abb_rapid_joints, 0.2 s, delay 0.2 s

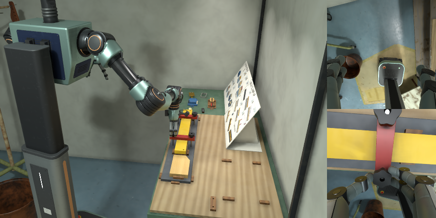R joints -17 49 99 47 -80 166, 348 -462 110, 0 0 -100, -93 -36 0, 25, tips 0 -22 145, 12 20 146, -12 21 146. L joints 38 -7 76 -6 -114 92, 593 182 268, 0 0 -100, 0 -100 0, 126, tips 0 75 145, 12 -74 147, -12 -74 147. Torso joints 881. Base. Camera -1015 -997 936, 83 36 -42, 40 -92 0
T_ROB_R: MoveAbsJ [-16.6,48.8,99.5,47.2,-79.7,165.9], vmax, fine, tool0;
T_ROB_R: g_MoveTo 25.2;
T_ROB_R: Set_thumb [0.0,-22.0,144.8];
T_ROB_R: Set_index [11.5,19.9,145.9];
T_ROB_R: Set_middle [-11.5,20.7,146.3];
T_ROB_L: MoveAbsJ [38.3,-7.4,75.7,-6.3,-113.9,91.9], vmax, fine, tool0;
T_ROB_L: g_MoveTo 126.1;
T_ROB_L: Set_thumb [0.0,75.1,145.5];
T_ROB_L: Set_index [11.5,-74.1,146.5];
T_ROB_L: Set_middle [-11.5,-74.1,146.5];
Set_torso [880.7];
Set_base [0.0,0.0,0.0];

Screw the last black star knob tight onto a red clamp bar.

T_ROB_R: MoveAbsJ [-16.7,48.8,99.8,47.1,-79.8,162.9], vmax, fine, tool0;
T_ROB_R: g_MoveTo 26.8;
T_ROB_R: Set_thumb [0.0,-23.7,145.0];
T_ROB_R: Set_index [11.5,21.6,146.1];
T_ROB_R: Set_middle [-11.5,22.3,146.4];
Set_base [0.0,0.1,0.0];
